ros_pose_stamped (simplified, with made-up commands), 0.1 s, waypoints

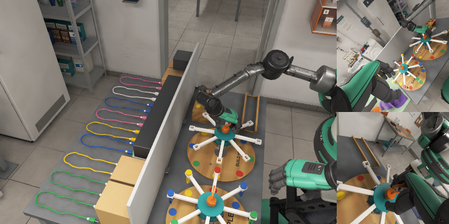R 457 -52 169, -3 -1 -100, -87 -48 3, 42, tips 15 18 124, 21 75 125, 4 75 125, -13 76 122, -27 78 110. L 266 357 416, 0 0 -100, -94 35 0, 46, tips 15 -16 125, 21 -77 126, 4 -77 125, -12 -78 122, -28 -80 109. Base. Camera 451 790 1023, 22 -70 -68, -96 -29 -1
right_pose: {position: {x: 0.4565, y: -0.0519, z: 0.1689}, orientation: {x: 0.861, y: -0.508, z: -0.010, w: 0.011}}
right_gripper: {position: 0.0419}
right_thumb: {thumb_x: 0.0155, thumb_y: 0.0180, thumb_z: 0.1243}
right_index: {index_x: 0.0208, index_y: 0.0747, index_z: 0.1252}
right_middle: {middle_x: 0.0037, middle_y: 0.0752, middle_z: 0.1252}
right_ring: {ring_x: -0.0127, ring_y: 0.0756, ring_z: 0.1216}
right_little: {little_x: -0.0271, little_y: 0.0778, little_z: 0.1095}
left_pose: {position: {x: 0.2662, y: 0.3567, z: 0.4164}, orientation: {x: -0.570, y: 0.822, z: -0.001, w: 0.000}}
left_gripper: {position: 0.0456}
left_thumb: {thumb_x: 0.0153, thumb_y: -0.0163, thumb_z: 0.1245}
left_index: {index_x: 0.0209, index_y: -0.0768, index_z: 0.1256}
left_middle: {middle_x: 0.0042, middle_y: -0.0771, middle_z: 0.1254}
left_ring: {ring_x: -0.0124, ring_y: -0.0778, ring_z: 0.1217}
left_little: {little_x: -0.0277, little_y: -0.0797, little_z: 0.1092}
base: {forward: 0.0000, left: 0.0000, turn_left: 0.000}

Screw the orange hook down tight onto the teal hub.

right_pose: {position: {x: 0.4579, y: -0.0539, z: 0.1685}, orientation: {x: 0.863, y: -0.505, z: -0.007, w: 0.010}}
right_gripper: {position: 0.0426}
right_thumb: {thumb_x: 0.0160, thumb_y: 0.0186, thumb_z: 0.1243}
right_index: {index_x: 0.0209, index_y: 0.0746, index_z: 0.1252}
right_middle: {middle_x: 0.0037, middle_y: 0.0755, middle_z: 0.1252}
right_ring: {ring_x: -0.0126, ring_y: 0.0746, ring_z: 0.1216}
right_little: {little_x: -0.0276, little_y: 0.0771, little_z: 0.1095}
left_pose: {position: {x: 0.2668, y: 0.3552, z: 0.4168}, orientation: {x: -0.568, y: 0.823, z: 0.001, w: -0.002}}
left_gripper: {position: 0.0462}
left_thumb: {thumb_x: 0.0153, thumb_y: -0.0162, thumb_z: 0.1245}
left_index: {index_x: 0.0210, index_y: -0.0767, index_z: 0.1256}
left_middle: {middle_x: 0.0041, middle_y: -0.0763, middle_z: 0.1254}
left_ring: {ring_x: -0.0124, ring_y: -0.0776, ring_z: 0.1216}
left_little: {little_x: -0.0276, little_y: -0.0802, little_z: 0.1093}
base: {forward: 0.0001, left: 0.0001, turn_left: 0.000}
